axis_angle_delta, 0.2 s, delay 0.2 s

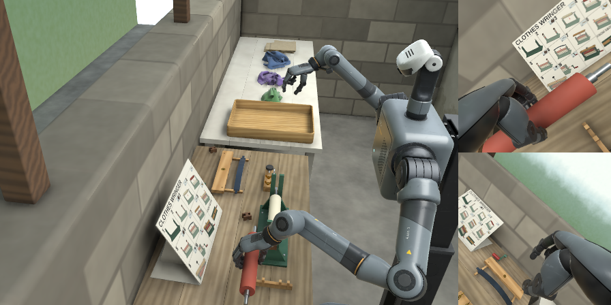R 446 -485 475, 29 7 -96, 93 24 29, 25, tips 17 18 123, 26 75 125, 6 44 75, -13 40 67. L 519 279 195, 0 -1 -100, -100 -2 0, 41, tips 17 -17 124, 26 -75 125, 6 -75 125, -15 -75 121. Base. Camera 455 1258 1225, 12 -84 -53, -99 -16 2

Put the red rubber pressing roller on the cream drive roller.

right position: -0.1 0.0 0.0; rotation: 0.76 -0.60 0.26 0.1; gripper: 2.5; thumb: 0.0 0.0 0.0; index: 0.0 0.1 0.0; middle: 0.0 0.0 0.0; ring: 0.0 0.0 -0.1
left position: 1.8 -7.4 6.9; rotation: 0.00 0.16 -0.99 0.1; gripper: 2.7; thumb: 0.4 -3.9 -1.3; index: -0.2 2.2 -0.6; middle: 0.0 1.5 -0.4; ring: 0.0 0.5 -0.1
base: 0.0 0.0 0.0
